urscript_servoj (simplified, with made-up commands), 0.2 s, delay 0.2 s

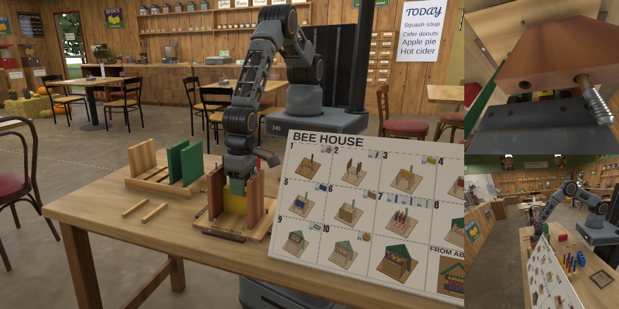R joints -8 54 88 0 38 -96, 567 72 90, 0 0 -100, 97 24 0, 37. Torso joints 578. Base. Camera 1210 562 468, -74 -59 -33, -62 78 -3
servoj([-0.1400, 0.9363, 1.5313, 0.0006, 0.6697, -1.6729])
rq_move(155)
set_torso([0.578])
set_base([0.000, 0.000, 0.0000])

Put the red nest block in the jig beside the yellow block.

servoj([-0.1403, 0.8350, 1.5572, 0.0006, 0.7445, -1.6725])
set_base([0.000, 0.000, 0.0002])
